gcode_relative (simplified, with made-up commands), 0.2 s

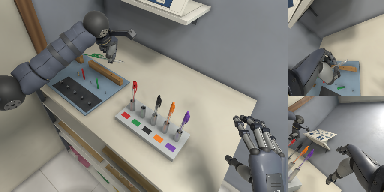R 541 -253 180, 67 61 -42, 31 28 91, 96, tips 15 -12 123, 21 106 124, 4 106 125, -13 107 122, -28 104 102. L 623 258 128, 0 1 -100, -84 -54 0, 0, tips 18 -35 107, 19 -54 108, 7 -45 64, -10 -42 57, -22 -41 52. Base. Camera 214 -182 553, 58 38 -72, 61 -79 8

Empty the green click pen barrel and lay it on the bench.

T2 G91 G1 X18.9 Y-34.7 Z-2.0 A-0.3 B-0.2 C-5.6 S0.0
